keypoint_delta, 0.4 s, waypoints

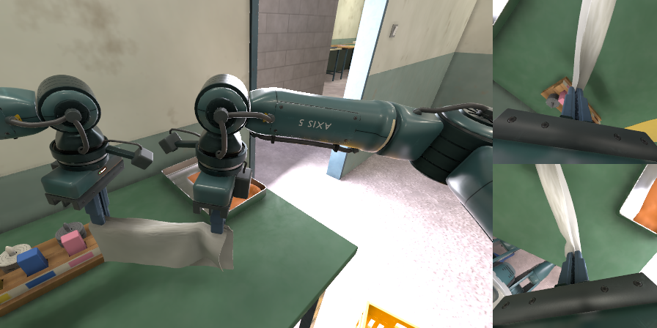R -48 288 275, -10 100 2, 14 0 99, 3. L -264 292 298, -16 99 3, -12 1 -99, 3. Base. Head -6 31. Camera 472, 0 52 85, 100 0 0

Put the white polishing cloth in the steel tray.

R465500570482498518503498520 L485507621496492572508486558 B500500500 E500501
